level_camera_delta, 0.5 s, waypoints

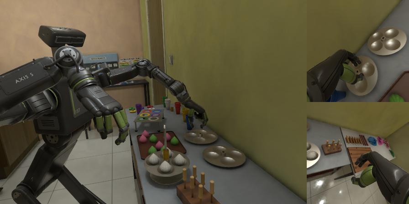R -123 207 462, 0 100 0, 84 0 -55, 42, tips 15 18 124, 24 76 125, 7 75 125, -10 40 66, -22 39 59. L 205 389 941, -2 100 -6, -99 -1 16, 32, tips 15 -23 124, 23 -70 125, 6 -70 125, -10 -40 66, -21 -40 59. Base. Camera 479, -2 25 97, 100 7 0

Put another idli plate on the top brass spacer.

R500500500500500500499t500500500i500500500m500501500r500500500l500500500 L522532537507488498499t500499499i500500500m500500500r500500500l500500500 B500500500
